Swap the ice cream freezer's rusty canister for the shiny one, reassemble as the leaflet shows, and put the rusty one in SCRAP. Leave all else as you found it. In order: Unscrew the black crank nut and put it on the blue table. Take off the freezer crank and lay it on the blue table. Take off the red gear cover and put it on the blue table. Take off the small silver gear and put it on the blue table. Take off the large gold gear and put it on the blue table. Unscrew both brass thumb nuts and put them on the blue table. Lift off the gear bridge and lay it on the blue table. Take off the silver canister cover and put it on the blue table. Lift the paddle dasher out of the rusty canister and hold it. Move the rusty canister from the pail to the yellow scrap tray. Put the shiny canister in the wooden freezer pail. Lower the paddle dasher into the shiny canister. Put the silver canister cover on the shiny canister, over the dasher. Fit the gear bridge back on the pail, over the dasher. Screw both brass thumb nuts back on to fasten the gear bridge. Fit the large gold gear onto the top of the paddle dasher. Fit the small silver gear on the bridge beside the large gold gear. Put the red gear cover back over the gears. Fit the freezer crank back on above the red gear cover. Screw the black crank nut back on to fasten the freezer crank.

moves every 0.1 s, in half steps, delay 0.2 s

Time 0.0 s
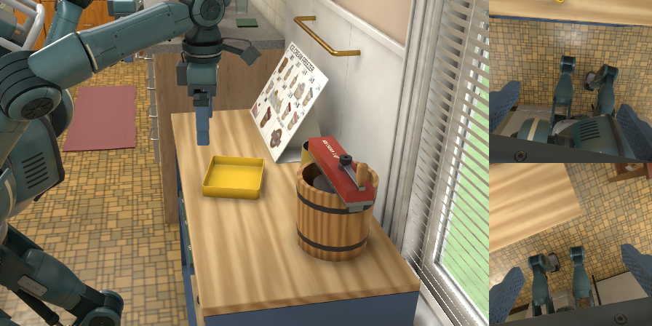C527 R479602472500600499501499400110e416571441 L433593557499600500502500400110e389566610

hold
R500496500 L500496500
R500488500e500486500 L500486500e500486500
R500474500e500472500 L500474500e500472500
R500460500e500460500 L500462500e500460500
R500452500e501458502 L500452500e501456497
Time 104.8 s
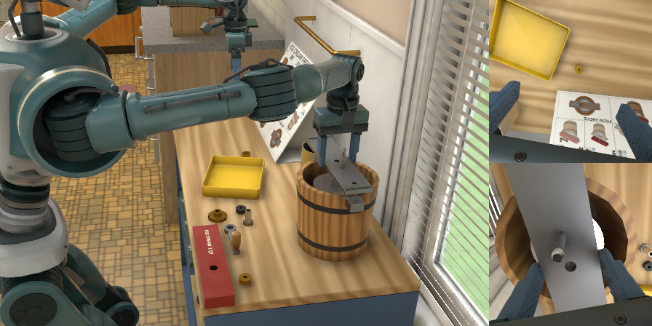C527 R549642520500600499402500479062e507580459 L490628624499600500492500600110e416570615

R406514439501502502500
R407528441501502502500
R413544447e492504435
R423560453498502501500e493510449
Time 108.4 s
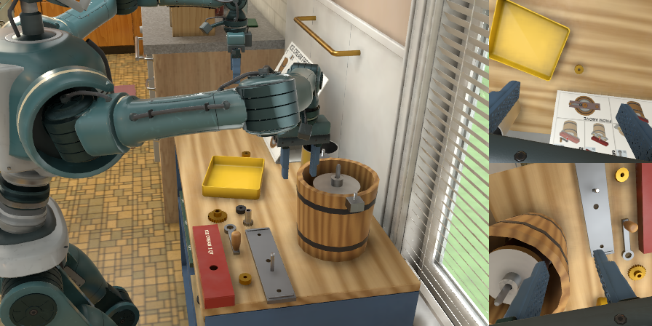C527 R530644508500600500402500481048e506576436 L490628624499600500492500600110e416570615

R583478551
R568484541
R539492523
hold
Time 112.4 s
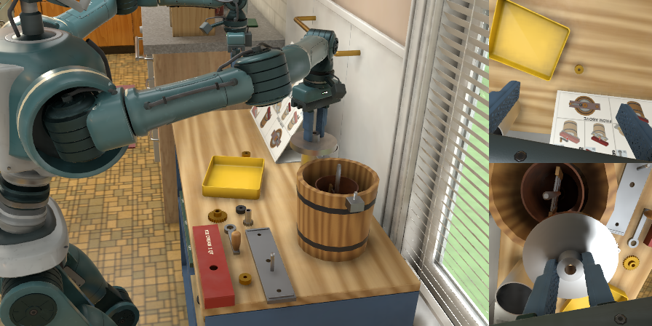C527 R536635535501600500422500437027e505576467 L490628624499600500492500600110e416570615

R460522538500464500500
R460536538500464500500
R462554534500466500500
R470580527500474500500
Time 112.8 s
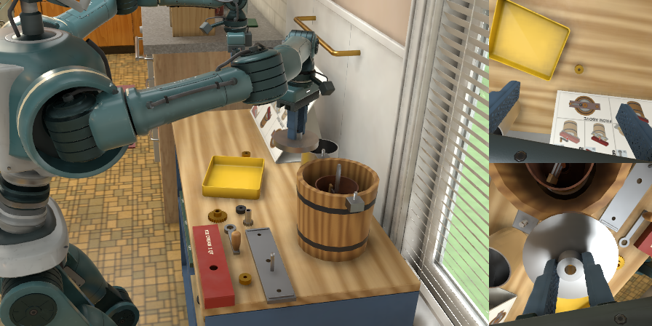C527 R527638543500600500442500418027e504577472 L490628624499600500492500600110e416570615

R478600518500484500500
R487610513500492500500
R488610512502492499500e493556523
R489610509502492499500e490558522
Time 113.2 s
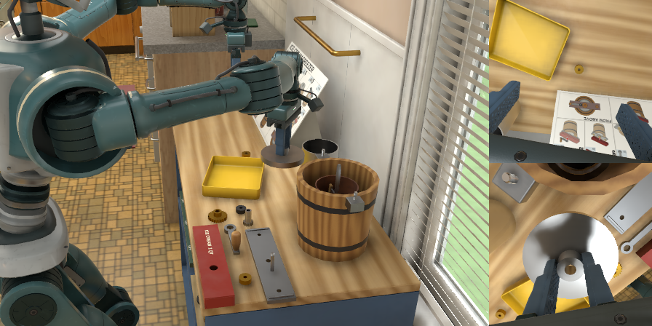C527 R521654549500600499459499409027e503586478 L490628624499600500492500600110e416570615

R491610508500492500500e483560526
R496602505500494500500
R498592501502496499500
R500568500
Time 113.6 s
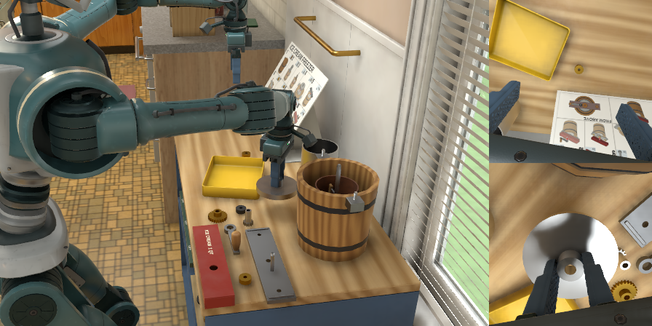C527 R519677552500600499464499407027e500598483 L490628624499600500492500600110e416570615

R500544500
R500518500
hold
R500504500
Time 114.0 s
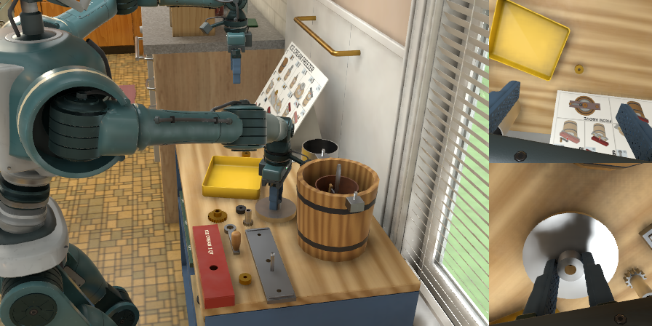C527 R519692552500600500466500406027e497608486 L490628624499600500492500600110e416570615

hold
hold
R500504500500500500517
hold
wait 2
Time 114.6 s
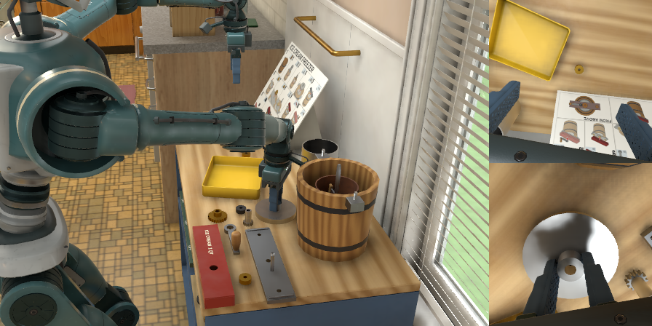C527 R519693552500600500466500406031e497608487 L490628624499600500492500600110e416570615

R500494500
R502468499
R503438498
R506414494
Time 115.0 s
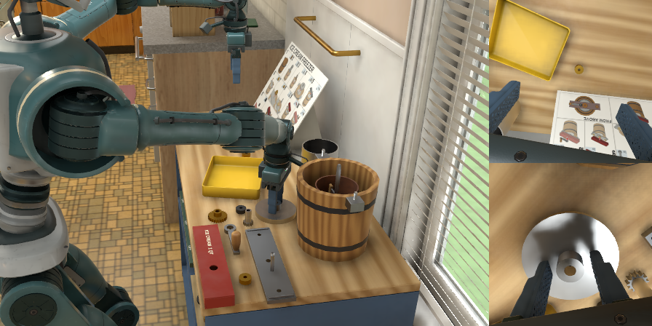C527 R519693552500600500466500406044e497608487 L490628624499600500492500600110e416570615

R508404490498500501497
R515400486
R521402481
R529404474500498500500
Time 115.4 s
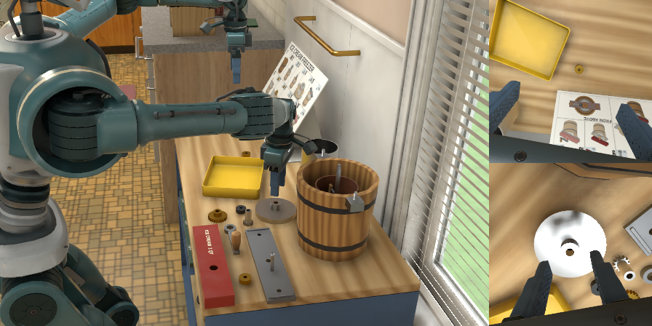C527 R520677551500600500466500406041e501598482 L490628624499600500492500600110e416570615

R534408468500498500497
R544416460
R551426453
R562442444
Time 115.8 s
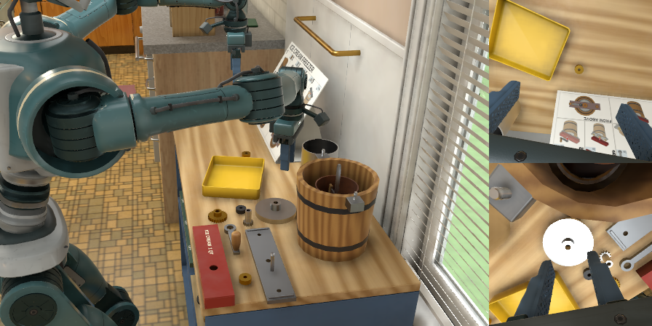C527 R525657546501600500467500406038e504587475 L490628624499600500492500600110e416570615

R568452439500498500497
R572460437
R572464437
R562470444
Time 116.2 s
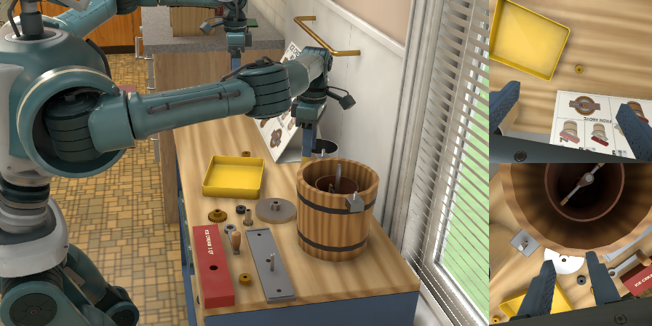C527 R537643534500600500467500405035e506581466 L490628624499600500492500600110e416570615

R548476455499498498500
R527486475
R509494492
hold
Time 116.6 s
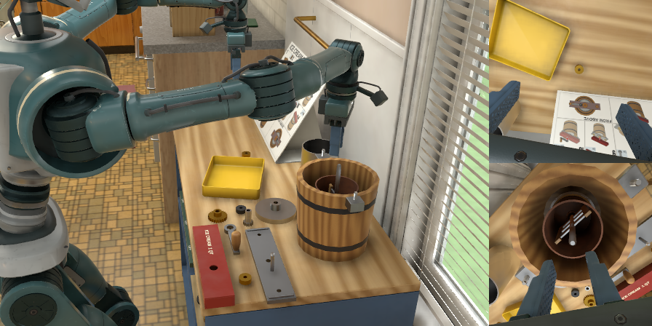C527 R550637522500600500468500405035e507580461 L490628624499600500492500600110e416570615

R501500502
hold
R500506500
R500526500e501506502
